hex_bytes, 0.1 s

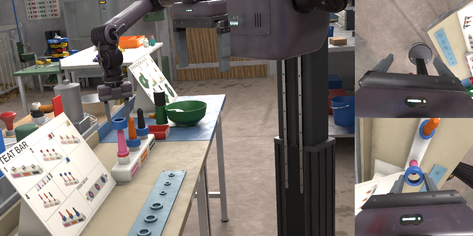R -240 424 1512, 1 100 0, 96 -1 27, 53. L 37 157 913, 0 100 0, -64 0 77, 110. Base. Camera 639, -3 28 96, 100 9 0

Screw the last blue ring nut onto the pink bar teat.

8038008EA8077FA7FF98D800800800800800800000800800800
